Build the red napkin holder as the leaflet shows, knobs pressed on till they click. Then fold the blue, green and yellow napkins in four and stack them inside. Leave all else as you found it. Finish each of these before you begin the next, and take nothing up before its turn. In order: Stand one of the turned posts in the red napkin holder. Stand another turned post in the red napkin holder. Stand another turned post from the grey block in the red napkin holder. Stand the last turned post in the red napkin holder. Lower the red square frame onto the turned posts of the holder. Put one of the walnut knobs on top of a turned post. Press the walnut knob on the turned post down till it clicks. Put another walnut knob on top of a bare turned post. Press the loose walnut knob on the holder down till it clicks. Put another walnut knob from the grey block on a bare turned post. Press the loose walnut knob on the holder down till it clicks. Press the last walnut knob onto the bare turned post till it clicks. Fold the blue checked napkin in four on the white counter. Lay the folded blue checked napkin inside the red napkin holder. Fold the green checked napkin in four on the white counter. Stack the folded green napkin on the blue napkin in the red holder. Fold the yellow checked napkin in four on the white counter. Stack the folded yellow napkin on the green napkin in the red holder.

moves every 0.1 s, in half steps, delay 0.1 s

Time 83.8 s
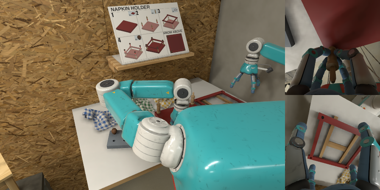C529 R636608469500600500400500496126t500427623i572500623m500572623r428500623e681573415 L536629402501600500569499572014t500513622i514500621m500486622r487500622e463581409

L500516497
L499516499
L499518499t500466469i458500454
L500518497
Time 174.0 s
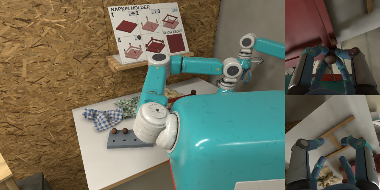C529 R632605480501600501420501440051t500468623i532500623m500532623r468500623e681567429 L587616420500600500569500572021t500515622i520500622m500481623r485500622e516563432

Lt500503500i503500500m500497500r497500500
Lt500504500i503500500m500497500r497500500
Li503500500r497500500
L500496497t500503500i501500500r496500500
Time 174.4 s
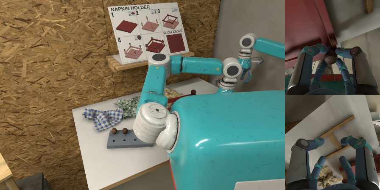C529 R632605480501600501420501440051t500468623i532500623m500532623r468500623e681567429 L587616421500600500569500572027t500518622i522500622m500478623r482500622e516564432

Lt500503500m500499500r495500500
Lt500503501m500499500r496500501
Lt500503501i501500501r496500501
hold
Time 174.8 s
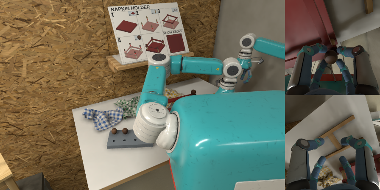C529 R632605480501600501420501440051t500468623i532500623m500532623r468500623e681567429 L587616420500600500569500572034t500523623i524500623m500476623r477500623e516563432

Lm500499500
Lt500501500
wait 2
L500492497
L500488497
L499480499
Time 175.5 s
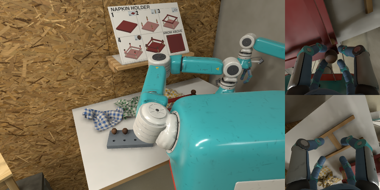C529 R632605480501600501420501440051t500468623i532500623m500532623r468500623e681567429 L587615420500600500569500572036t500524623i525500623m500475623r476500623e515563432

L499476499497500500500
L497476497
L497476497500500500500
L499480499
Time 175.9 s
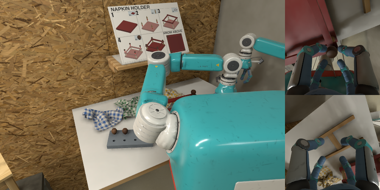C529 R632605480501600500420501440051t500468623i532500623m500532623r468500623e681567429 L586611420500600499569501572036t500524623i525500623m500475623r476500623e515561432

L500488497
hold
L499496499
hold
hold
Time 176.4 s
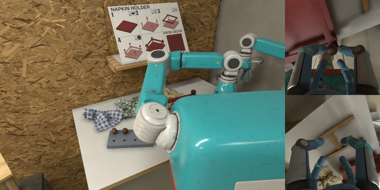C529 R632605480501600501420501440051t500468623i532500623m500532623r468500623e681567429 L586609420500600499569500572036t500524623i525500623m500475623r476500623e515560432

Lt500495500i494500500m500505500r505500500
Lt500489500i487500500m500511500r511500500
Lt500489500m500511500r511500500
Lt500490500i493500499m500511500r511500500
Lt500495500i494500499m500505500r505500500
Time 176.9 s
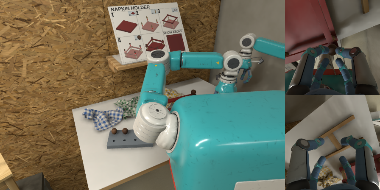C529 R632605480501600501420501440051t500468623i532500623m500532623r468500623e681567429 L586609420500600500569500572020t500516623i516500624m500482623r483500623e515560432

Lt500499500i497500499m500502499r502500499
Lt500489494i481500490m500516490r516500490
Lt500498499i497500498m500503498r503500498
Lt500489494i486500491m500516491r516500491
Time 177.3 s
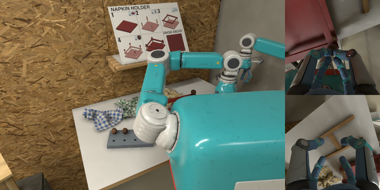C529 R632605480501600501420501440051t500468623i532500623m500532623r468500623e681567429 L586609420500600500569500572002t500508621i507500620m500492620r493500620e515560432

Li489500493m500513493r512500493
Lt500498499i498500499m500504499r503500499
Lt500501501i501500501m500500501r499500501
hold
Lr501500500
Lt500501501i502500502m500498501r497500502
Lt500495497i494500497m500507496r506500497
Lt500501501i502500502m500499502r498500502
L501498499m500499501
L501500499
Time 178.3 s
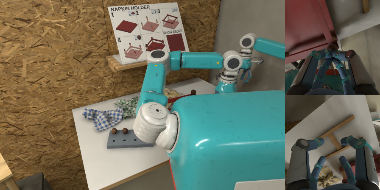C529 R632605480501600501420501440051t500468623i532500623m500532623r468500623e681567429 L586609420500600500569500572003t500508622i508500622m500492622r492500621e515560432

L500504497
L500504497
L500504497
L501504499
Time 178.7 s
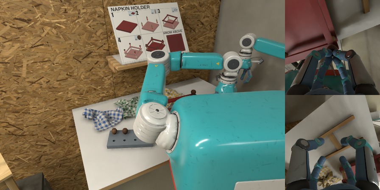C529 R632605480501600501420501440051t500468623i532500623m500532623r468500623e681567429 L586610420500600500569500572006t500510623i510500623m500490623r490500623e515560432

L500504497
L500506497
L501496499i501500500
L501496499
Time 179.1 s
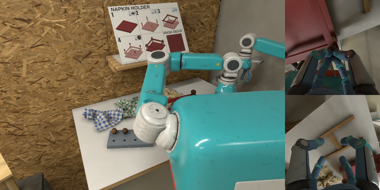C529 R632605480501600501420501440051t500468623i532500623m500532623r468500623e681567429 L586611420500600500569500572006t500510623i509500623m500490623r490500623e515561432

hold
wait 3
L500498497
L500504497
L500510497
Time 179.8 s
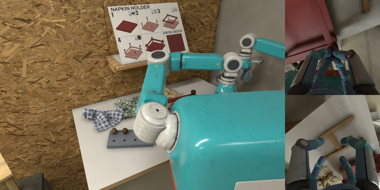C529 R632605480501600501420501440051t500468623i532500623m500532623r468500623e681567429 L586611420500600500569500572006t500510623i510500623m500490623r490500623e515561432

L500514497
L499516499i500500501
L499518499m500499501
hold
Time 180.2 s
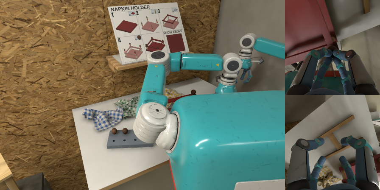C529 R632605479501600501420501440051t500468623i532500623m500532623r468500623e681567429 L586611420500600500569500572007t500510623i510500622m500490622r490500623e515561432

L500520497
hold
hold
Li500500502
Lm500499502
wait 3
L500520497
Lm500498502
hold
hold
L500516497
L500510497i501500502
L500504497
L500500497
L500494497
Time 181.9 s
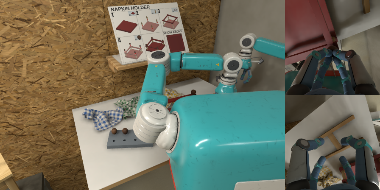C529 R632605480501600501420501439051t500468623i532500623m500532623r468500623e681567429 L586611420500600500569500572007t500510623i509500624m500489624r490500623e515561432

L501492499m500500499
L500492500i501500500
Li500500499
hold
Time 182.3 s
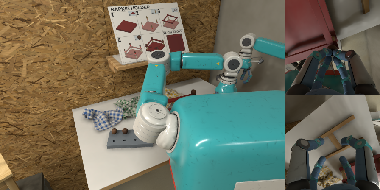C529 R632605480501600501420501440051t500468623i532500623m500532623r468500623e681567429 L586610420500600499569500572007t500510623i511500625m500489624r490500623e515560432

L500498497i500500499
hold
Lm500501500
Lt500508500i508500500m500493500r492500500
Lt500515500i515500500m500485500r485500500
Li515500500
Lm500489500
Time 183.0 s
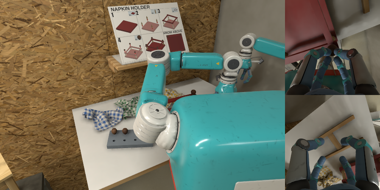C529 R632605480501600501420501440051t500468623i532500623m500532623r468500623e681567429 L586610420500600500569500572024t500520624i518500623m500482623r482500623e515560432

hold
Li502500500
hold
hold
hold
